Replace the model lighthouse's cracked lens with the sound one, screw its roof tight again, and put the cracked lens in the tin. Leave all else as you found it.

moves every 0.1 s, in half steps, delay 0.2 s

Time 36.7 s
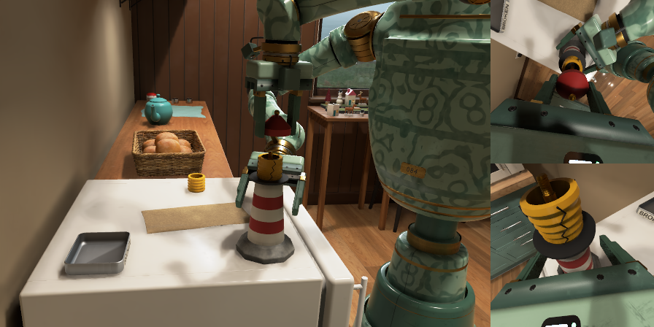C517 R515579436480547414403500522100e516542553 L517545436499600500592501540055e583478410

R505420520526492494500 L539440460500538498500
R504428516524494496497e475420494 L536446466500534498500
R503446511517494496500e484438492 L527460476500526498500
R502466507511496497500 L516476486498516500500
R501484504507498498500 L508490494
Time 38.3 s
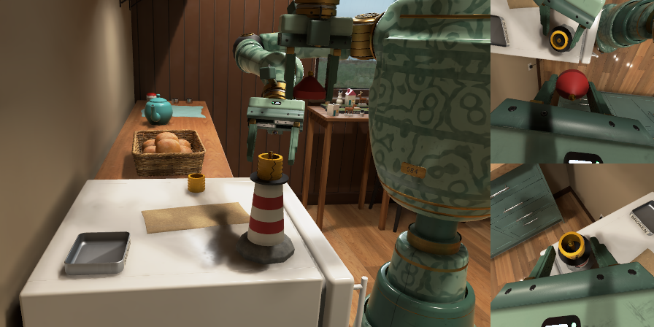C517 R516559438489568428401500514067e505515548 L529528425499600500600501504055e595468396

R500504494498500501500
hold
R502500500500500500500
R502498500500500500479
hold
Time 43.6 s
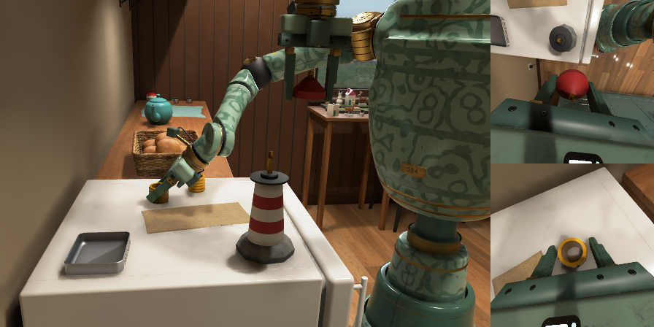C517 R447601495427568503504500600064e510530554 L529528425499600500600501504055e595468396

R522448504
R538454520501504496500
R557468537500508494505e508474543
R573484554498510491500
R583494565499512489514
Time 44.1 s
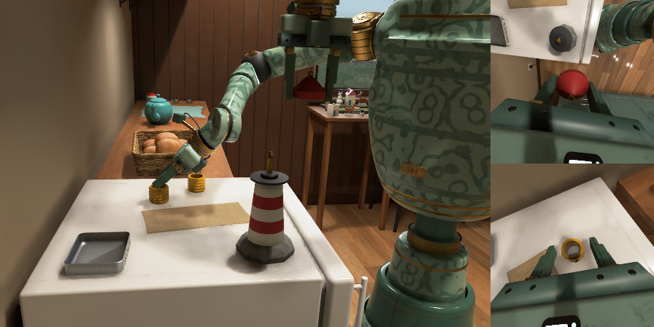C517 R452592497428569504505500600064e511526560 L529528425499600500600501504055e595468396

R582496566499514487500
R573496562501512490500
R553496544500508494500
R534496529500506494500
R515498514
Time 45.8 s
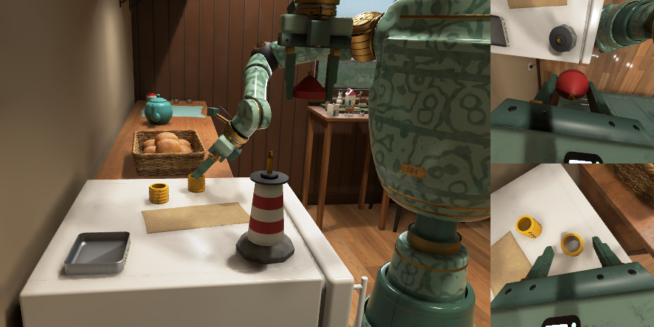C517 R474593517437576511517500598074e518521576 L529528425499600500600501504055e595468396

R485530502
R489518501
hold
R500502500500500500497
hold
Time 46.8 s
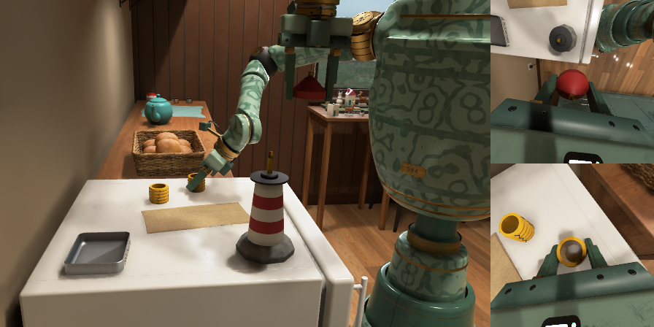C517 R469603517437577511517500598048e516524573 L529528425499600500600501504055e595468396

hold
R502478500
R503456497500498500500
R511440482500490500500
R520434464500480500500
R532436438500466500500
R542444416500454500500
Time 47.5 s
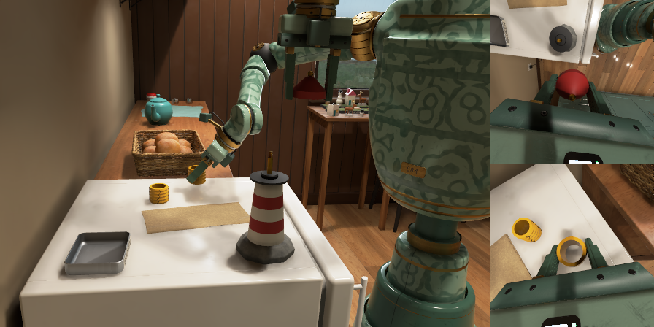C517 R470595516436577509514500599048e517521575 L529528425499600500600501504055e595468396

R550446403500448500500
R554448400498446500500e487492484
R556446401498444500500e485488480
R556446403500444498500
R555444405500444498500
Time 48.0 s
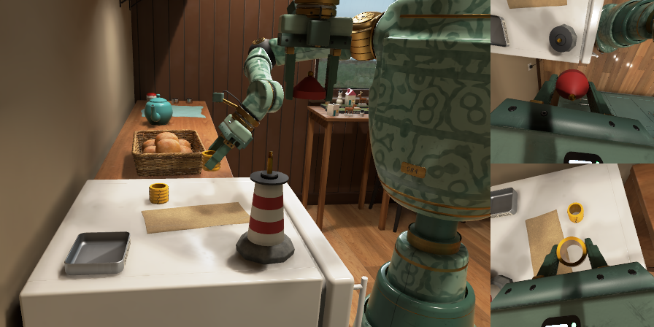C517 R480581497437576486477500597048e515518574 L529528425499600500600501504055e595468396

R557442405498442500500
R561442408499442498500
R561438408500440498500
R562438411500440500500e476480455
R561438415498442500500e477474451
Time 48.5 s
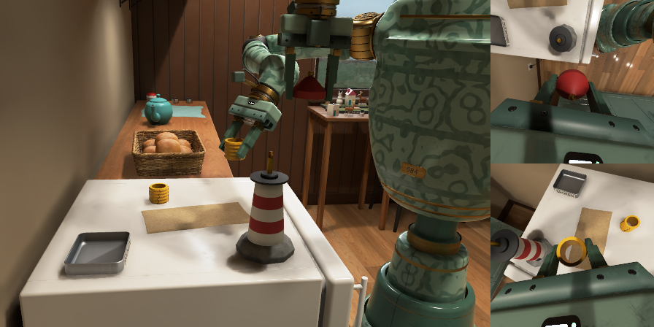C517 R498564469456577453427500568048e511516566 L529528425499600500600501504055e595468396

R557442422499444498500
R550448434500452498500
R537462454500466500500
R522476472498478500500
R511488488
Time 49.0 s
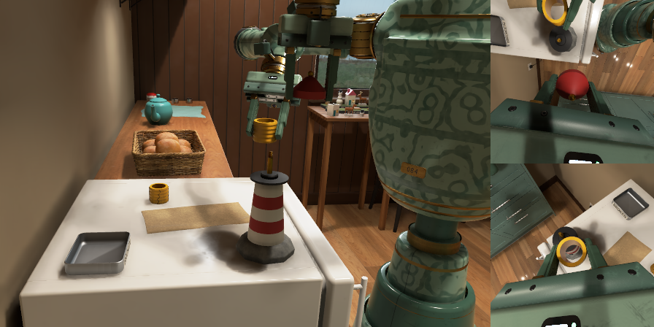C517 R514548447485577438403500522048e505510552 L529528425499600500600501504055e595468396

hold
hold
hold
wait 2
R499504487
R496508474
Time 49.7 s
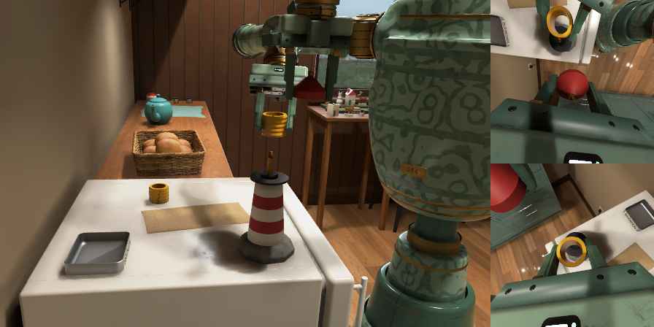C517 R517545444492576436401500513048e504509549 L529528425499600500600501504055e595468396

R495516464
R495524462502500500500
R496534474
R499544489
R500546498
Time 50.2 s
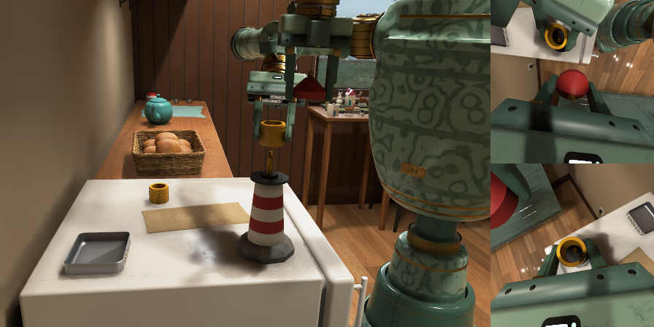C517 R516548438492577436401500513048e503511542 L529528425499600500600501504055e595468396

R502544500
R502532500
R502518500
hold
hold
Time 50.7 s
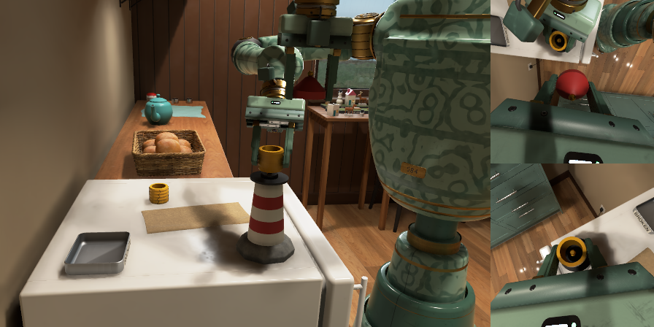C517 R516560435492577437401500513048e504518540 L529528425499600500600501504055e595468396

hold
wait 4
R500502502
R498504501
R498506500
R500508500
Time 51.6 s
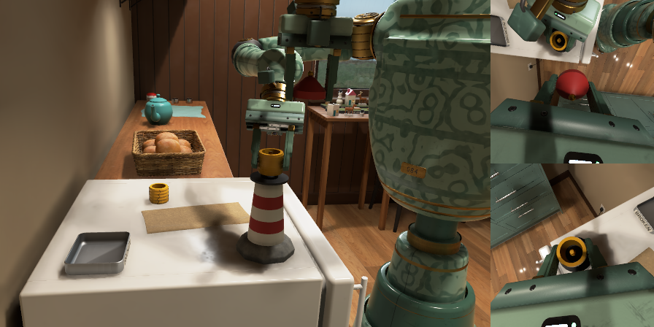C517 R516561435492577437401500513048e504518541 L529528425499600500600501504055e595468396

R502506500
hold
hold
hold
hold
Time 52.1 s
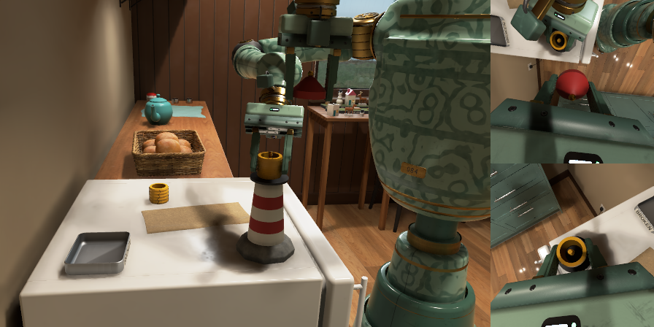C517 R515563435492577437401500513048e504519541 L529528425499600500600501504055e595468396

R502502500 L501512490500498498500
R502504500 L499526479500494498500
R500504500 L496538474500492500500
R500502500500500500529 L491544479500492500500
R501500502 L484544498500492500500
R501500504498500500538 L477540517500492502500
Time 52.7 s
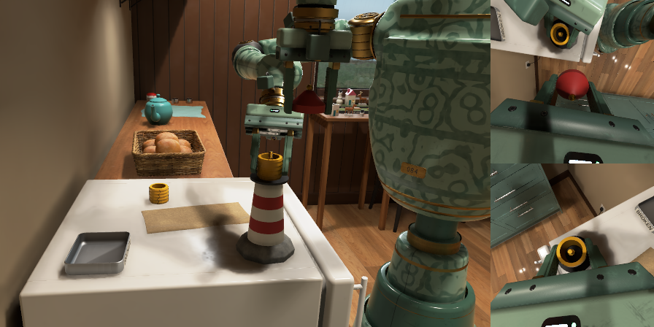C517 R516563435492577437401500513048e504519541 L528535421500600500600500509055e594471394

R500510506491500502500 L469536542500492502500
R502526507481502503496 L464532559500492500500
R502550507468506504500 L464532567500494500500
R501566504459506506488 L467530564501494502500
R501570496458506510500 L475530547
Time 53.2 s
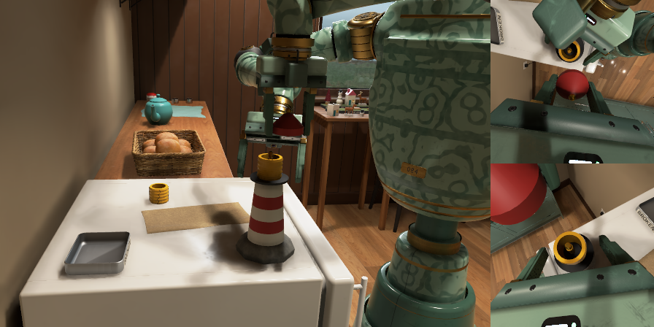C517 R516567436490570429401500514096e506523545 L520545429501600500599499516055e587478401

R503568488461506508496 L486532530
R502552484472504505500 L495526511500500500500
R501536488483502504500 L499516504
R500518494491502504500 L502506500
R500506498496502501471
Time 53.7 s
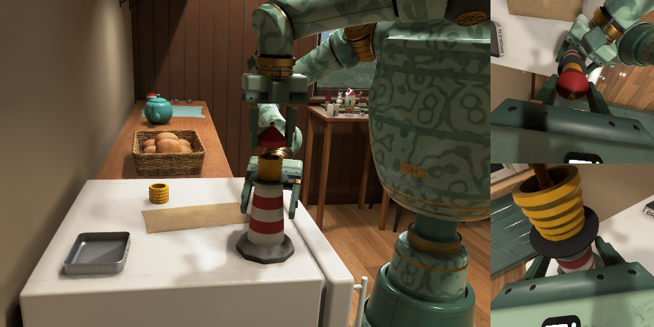C517 R515584433483543412402500519082e518546553 L515553438500600500598500518055e580485411

hold
hold
hold
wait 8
L504502499
L504508499
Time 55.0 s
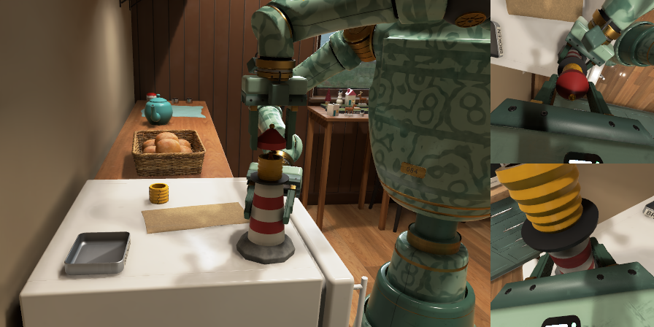C517 R515585433481541410402500520065e521550554 L515554438500600500598500518055e580485410

L502512499
L502514500
L502508500
L502502500
hold
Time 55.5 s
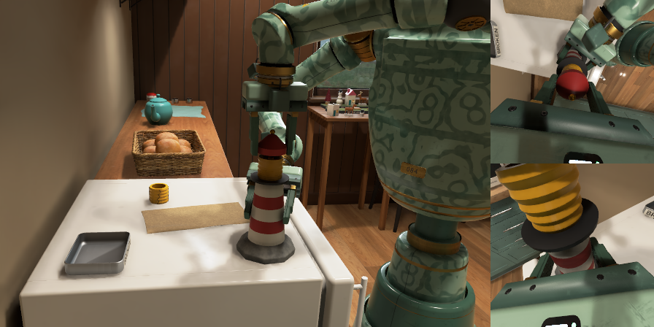C517 R515585433481541411402500520065e521550554 L515557438500600500598500518055e580487410

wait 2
L502504500500504500500
L502508500500514500500
L500506500500550500500
L502500500500590502500e501518490
L502500500501608502500
L502500500501612502500
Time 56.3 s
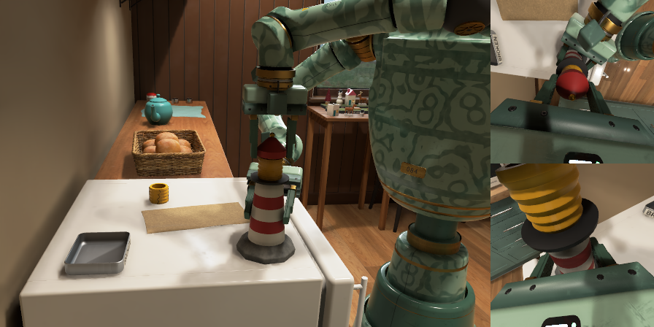C517 R515585433481541411402500520065e521550554 L515558438501600500600499501055e580489409

L502500500501610502500
L502500500501612502500
L500500500501612502500
L500500500502610500500
L502500500504612501500e502524492
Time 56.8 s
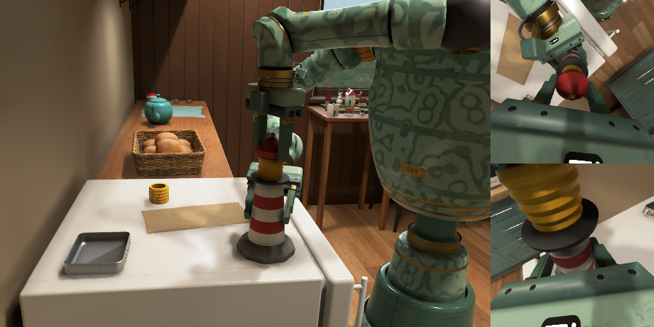C517 R515585433481541411402499520065e521550554 L516558438500600499552499414055e580496407

L502500500504612501500
L502500500504612501500
L501502502504610501500
L502500500502612500500
L502500500502612500500
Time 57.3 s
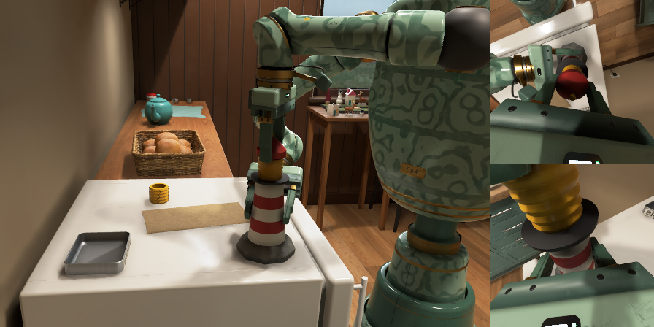C517 R515585433481541411402500520065e521550554 L515558438500600499461499408055e580502406

L502500500502610499500
R502500499500498500500 L502500500500612500500
L502500500500612500500
L502500500500612500500
L502500500500610500500
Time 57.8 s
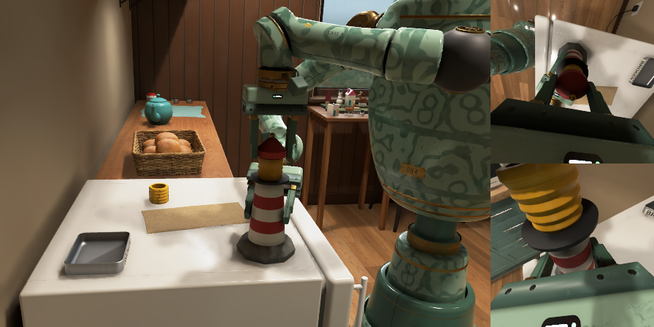C517 R515585433481540410402500520065e522550554 L515558438500600500400500498055e580510406

L502500500500612500500
L502500500502610500500
L502500500502612500500
L502500500501610502500
L502500500501610502500
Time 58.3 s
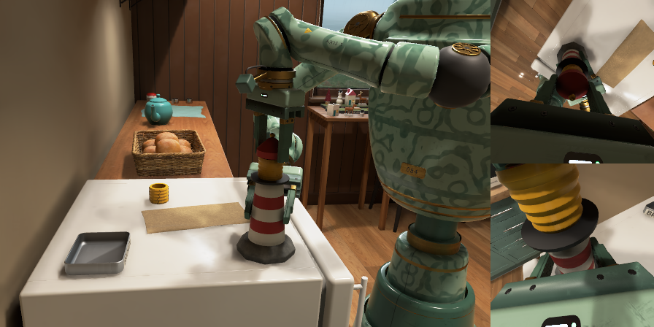C517 R515585433482540410402500520065e521550554 L515558438500600500449500586055e580515409

L502502500502612500500
L502502500502614500500
L502502500502612500500
L502502500502596500517
L502502500502518500500
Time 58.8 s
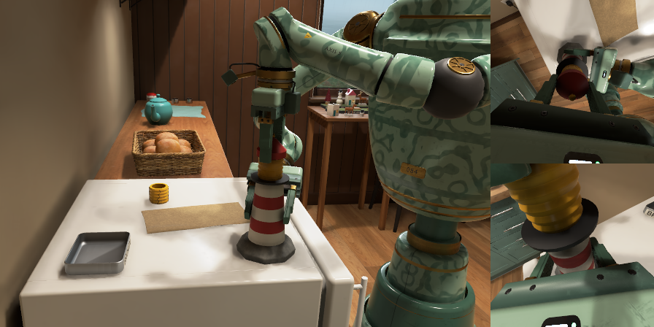C517 R515585433482540410402500520065e521550554 L515558438500600500539500592055e580520411

L500500500502434500500
L500498498500396500500
L502498499500390498500
L502498500500388498500
L500500500500388500500
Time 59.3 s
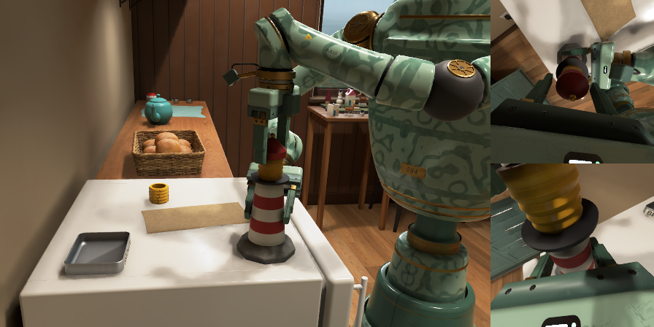C517 R515585433482540410402500520065e521550554 L515558438500600500544500590072e580520411

L500498500500388500500
L502498500500388500500
L502498500500390498500
L502500500500390498500
L500500498500390500500
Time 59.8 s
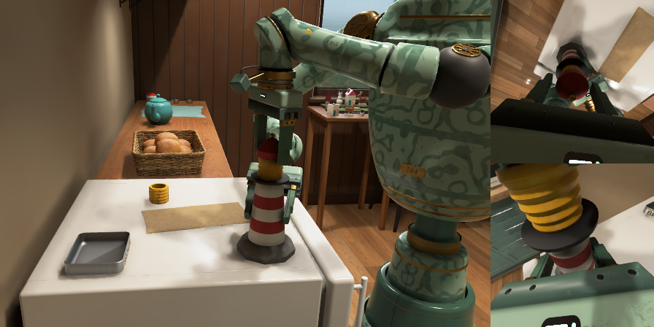C517 R515585433482541410402500520065e521550554 L515558438500600500444500583072e580515408

L500498500500390500500
L502498500500390498500
L502498500500404498473
L500500498500482500500
L500500500500564500500
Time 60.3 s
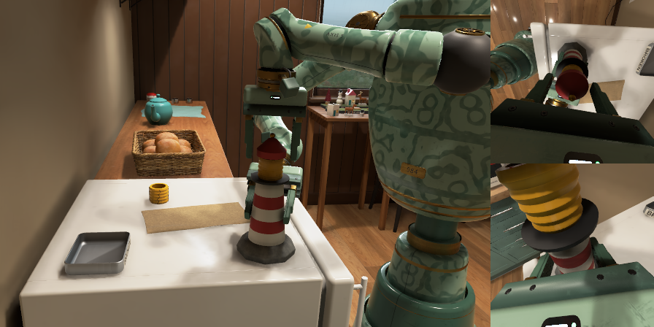C517 R515585433482541410402500520065e521550554 L515558438500600500400500493072e580509406

L500500500500604500500
L500500500501612502500
L500500500501614502500
L500500500500612502500
L500500500501612502500
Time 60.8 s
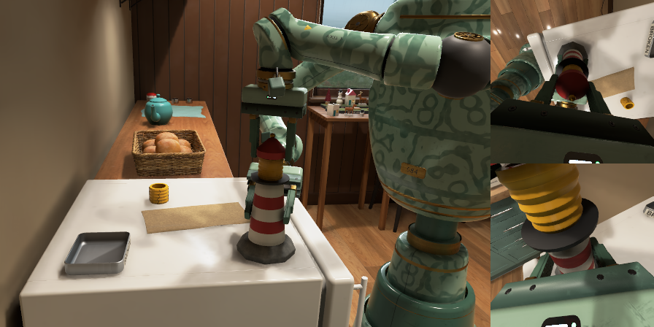C517 R515585433482541410402500520065e521550554 L516558438500600500408500539054e580512407

L500500500501612502500
L500500500501612502500
L500500500503612503500
L500500500503610503500
L500500500504612501500
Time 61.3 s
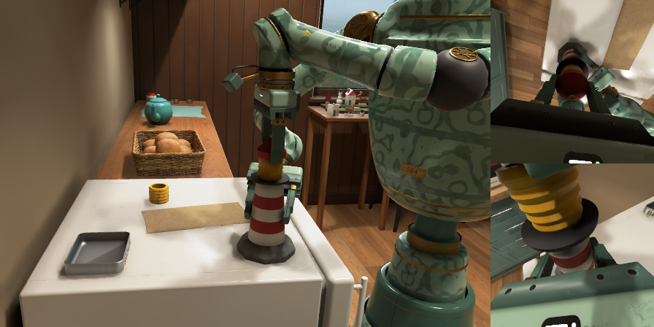C517 R515585433482540410402500520065e521550554 L515558438501600499477501597054e580517410

L502500500504610501500
L502500500504604501500
L502500500502566500500
L502500500502524499500
hold
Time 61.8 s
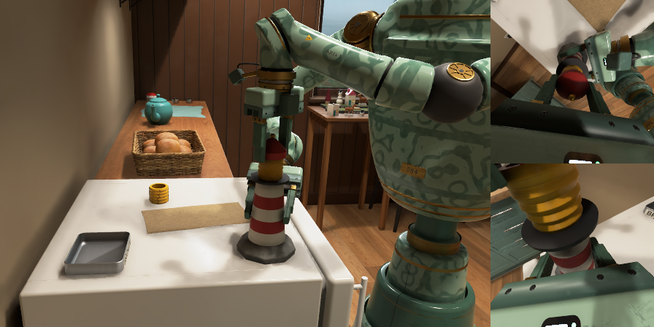C517 R515585433482540410402500520065e521550554 L515559438500600499578501562054e580522412

hold
L502500500502454499518
L500500500502406499500
L500500500500390498500
L502498500500388498500
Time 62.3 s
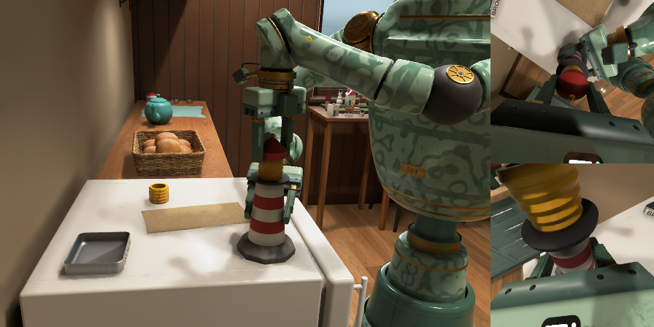C517 R515585433482540410402500520065e521550554 L515559438499600500582501557054e580522412

L502498499500388498500
L502498499500388498500
L500498500500390498500
L500498500500390500500
L502500500500388500500
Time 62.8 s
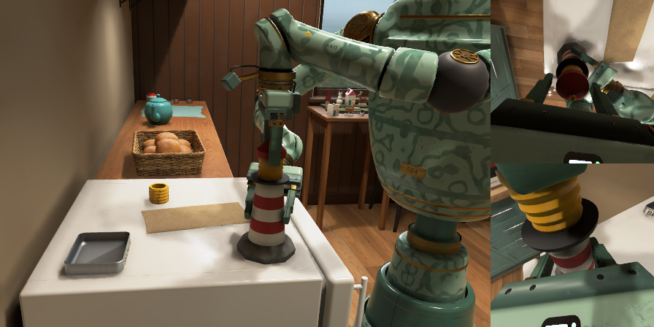C517 R515585433482540410402500520065e521550554 L516559438500600500483500598072e580517409

L502498499500390500500
L500498498500388498500
L500498500500388498500
L502500500500390498500
L502500500500390500500
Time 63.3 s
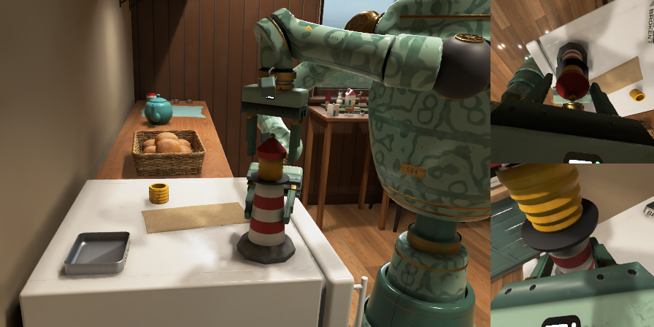C517 R515585433482540410402500520065e521550554 L515559438500600500406500534072e580511407

L500498500500388500500
L500498500500388498500
L500498500500388498500
L502500500500390498500
L502498500500388498500
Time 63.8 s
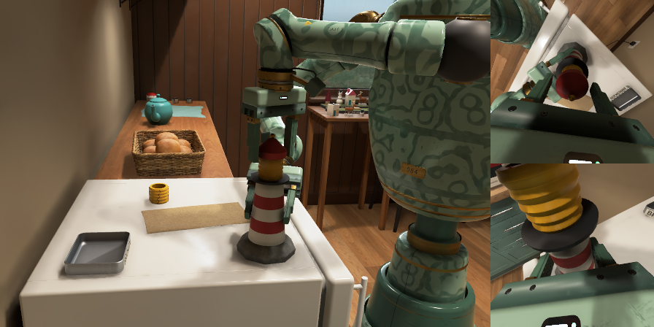C517 R515585433482541410402500520065e521550554 L515559438500600500417500444072e580505406

L500498498500388500500
L500500500500390500500
L502498500500390498500
L502498500500390498500
L500500500500388500500
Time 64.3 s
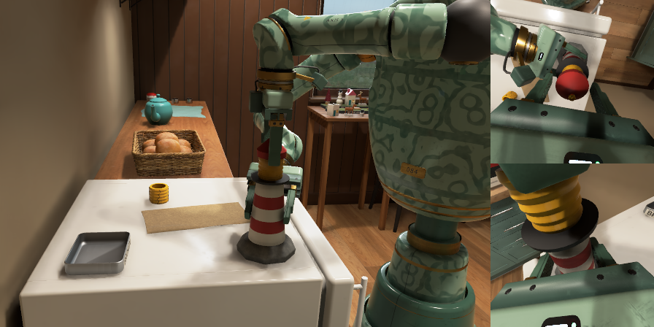C517 R515585433482541410402500520065e521550554 L515559438500600500507500400072e580498406

L500500500500388500500
L502498500500390498500
L502498499500390498500
L500498498500404500473
L500500500500482500500
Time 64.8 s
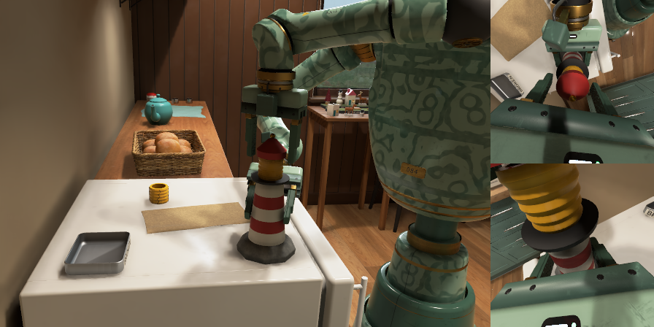C517 R515585433482541410402500520065e521550554 L515559439500600500594500466072e580492408

L502500500500566500500e499510498
L500500500500604502500
L500500500500612502500
L500500500502612500500
L500500500502614500500
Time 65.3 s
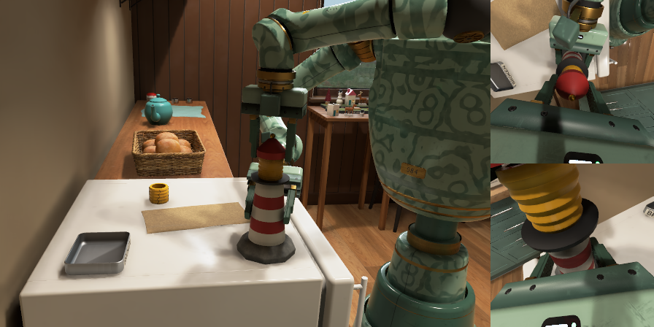C517 R515585433482541410402500520065e521550554 L516559438500600500592500462054e580491408

L500500500501612502500
L500500500501610502500
L500500500501612502500
L500500500504612501500
L500500500504612501500
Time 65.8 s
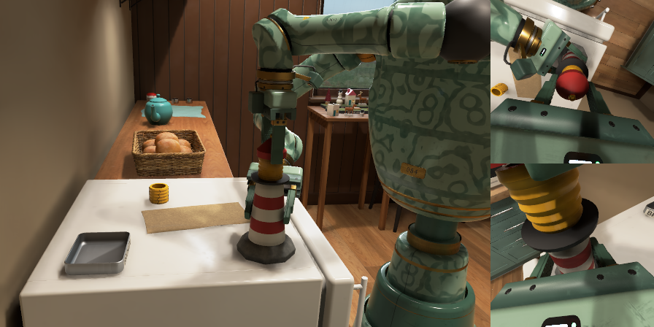C517 R515585433482540410402500520065e521550554 L516559438501600499512499401054e580499406

L502500500502610500500
L502500500502612500500
L500500500502612500500
L500500500502612500500
L500500500502610500500
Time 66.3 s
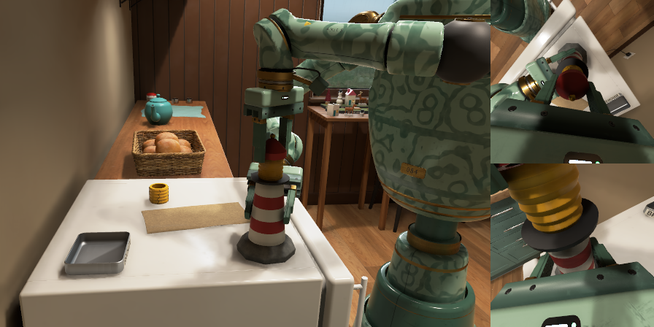C517 R515585433482540410402500520065e521550554 L515559438500600499420500439054e580507406

L500500500502610500500
L500500500502612500500
L500500500500612500500
L500500500500612502500
L500500500501612502500
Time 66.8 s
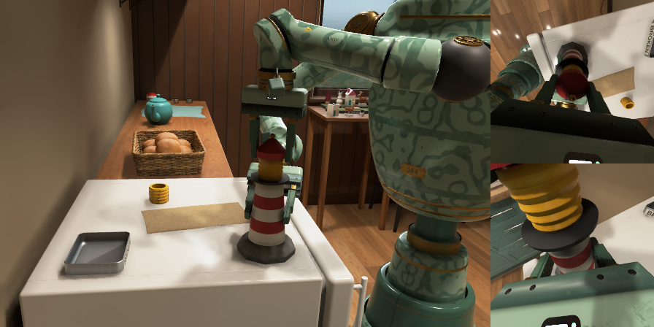C517 R515585433482540410402500520065e521550554 L515559438500600500408500539054e580513407

L500500500501610502500
L500500500501610502500
L500500500501612502500
L500500500501610502500
L500500500502612500500
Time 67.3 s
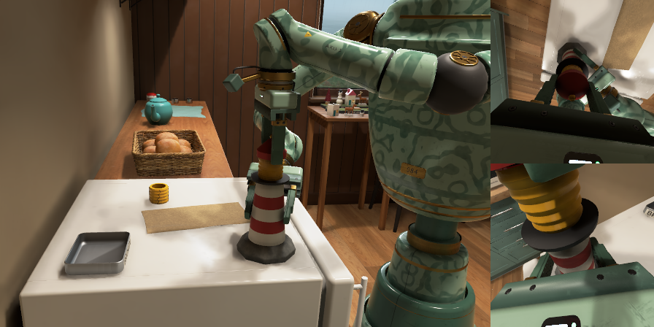C517 R515585433482540410402500520065e521550554 L516559438501600500488500599054e580518410

L500500500502612500500
L500500500502604500500
L500500500502564500500
L500500500502524500500
hold
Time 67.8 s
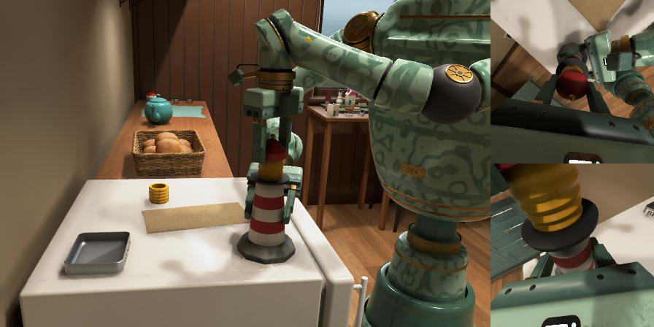C517 R515585433482540410402500520065e521550554 L515559438500600499572500569054e580523413

hold
L500500500502452500518
L500500500502406499500
L500500500502390499500
L502498500500386498500
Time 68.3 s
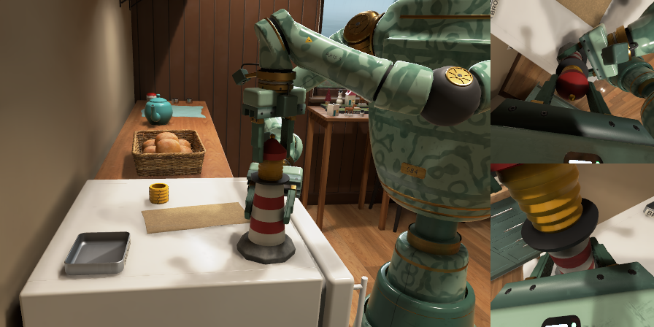C517 R515585433482540410402500520065e521550554 L515559438500600500577500564056e580523412

L502498500500388500500
L500498500500388500500
L500500500500390498500
L502500500500390498500
L502498500500390498500
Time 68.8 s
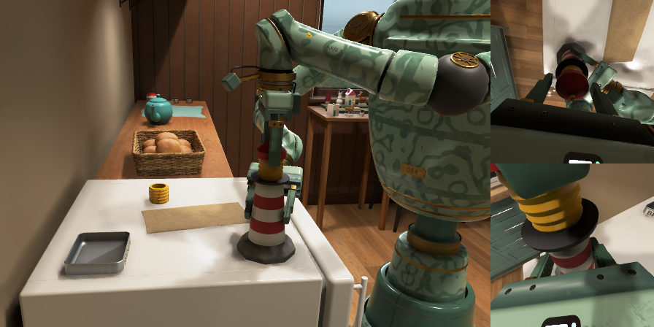C517 R515585433482540410402500520065e521550554 L515559438500600500493500600072e580518409

L502498499500388498500
L500498498498388500500
L500500500498388500500
L500500500500388498500
L500498500500388498500
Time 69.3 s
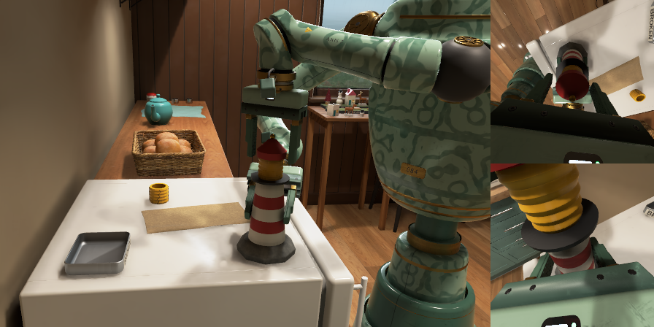C517 R515585433482540410402500520065e521550554 L515559438500600500406500534072e580512407

L502498500500390500500
L502498500500390500500
L502500499500390498500
L500500500500390498500
L500498500500390500500
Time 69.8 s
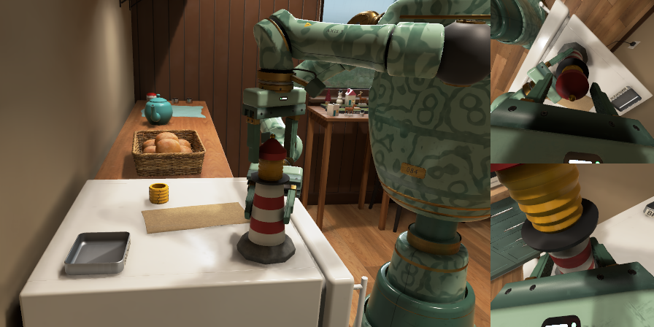C517 R515585433482541410402500520065e521550554 L515559438500600500424500435072e580506406

L502498500500388500500
L502498499500388498500
L500500500500390498500
L500500500500388500500
L500498500500406500473
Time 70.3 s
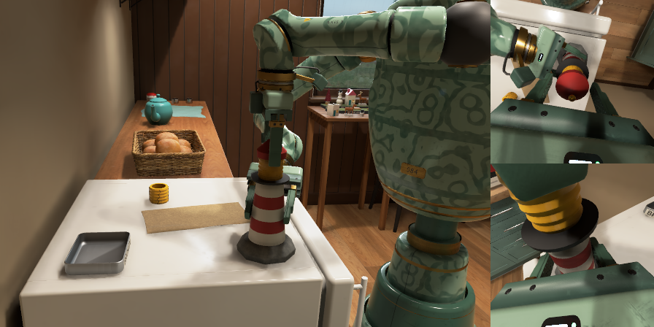C517 R515585433482541410402500520065e521550554 L516559438500600500507500400072e580499406

L502498499500482500500
L502500500500564500500
L502500500500606500500e501520496
L502500500502614500500
L502500500502614500500
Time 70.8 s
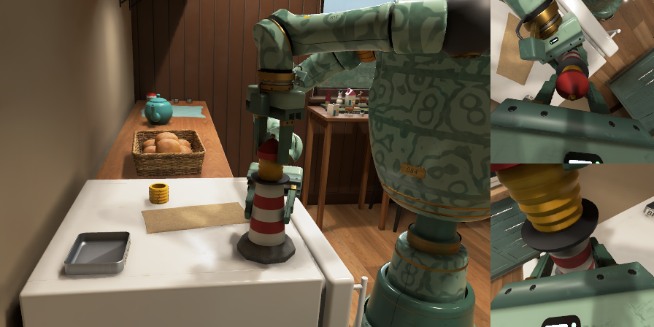C517 R515585433482541410402500520065e521550554 L515559438500600500560500420054e580497406

L502500500501612502500
L502500500501610502500
L502500500502612500500
L502500500502612500500
L500500498502612500500
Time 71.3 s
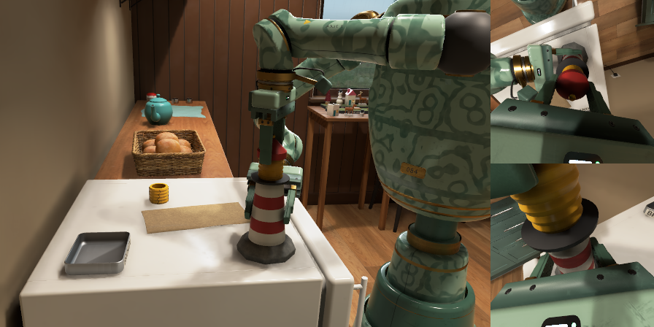C517 R515585433482540410402500520065e521550554 L515559438500600500452500412054e580504406

L500500498502610500500
L500500498501610502500
L500500500500612502500
L500500500500610502500
L500500498501612502500
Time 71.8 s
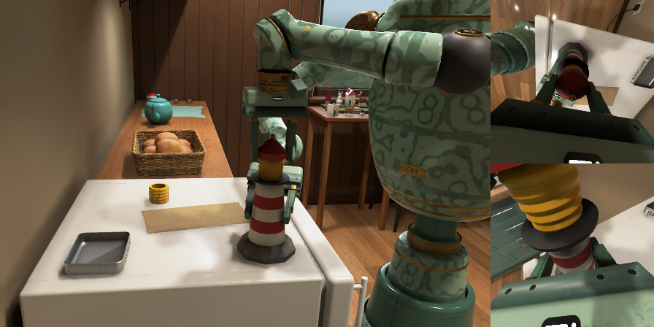C517 R515585433482540410402500520065e521550554 L516559438500600501400500498054e580511407

L500500498501612502500
L500500500501612502500
L500500500501612502500
L500500500501610502500
L498500500503610503500
